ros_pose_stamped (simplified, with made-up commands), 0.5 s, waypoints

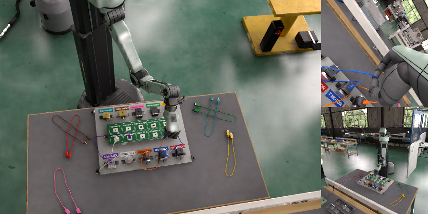R 728 -203 1055, -6 -25 -97, 87 -49 7, 0, tips 23 46 128, 25 62 131, 8 54 76, -13 52 68. Base. Camera 1108 -893 2754, -27 40 -87, 74 67 8
pose: {position: {x: 0.7276, y: -0.2029, z: 1.0547}, orientation: {x: 0.858, y: 0.496, z: -0.090, w: 0.094}}
gripper: {position: 0.0000}
thumb: {thumb_x: 0.0226, thumb_y: 0.0457, thumb_z: 0.1284}
index: {index_x: 0.0252, index_y: 0.0620, index_z: 0.1306}
middle: {middle_x: 0.0085, middle_y: 0.0537, middle_z: 0.0759}
ring: {ring_x: -0.0135, ring_y: 0.0521, ring_z: 0.0677}
base: {forward: 0.0000, left: 0.0000, turn_left: 0.000}

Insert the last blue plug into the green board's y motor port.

pose: {position: {x: 0.7639, y: -0.1597, z: 1.1034}, orientation: {x: 0.681, y: 0.691, z: -0.166, w: 0.179}}
thumb: {thumb_x: 0.0233, thumb_y: 0.0513, thumb_z: 0.1257}
index: {index_x: 0.0263, index_y: 0.0567, index_z: 0.1278}
middle: {middle_x: 0.0085, middle_y: 0.0536, middle_z: 0.0758}
ring: {ring_x: -0.0135, ring_y: 0.0515, ring_z: 0.0677}
base: {forward: 0.0001, left: 0.0000, turn_left: 0.000}
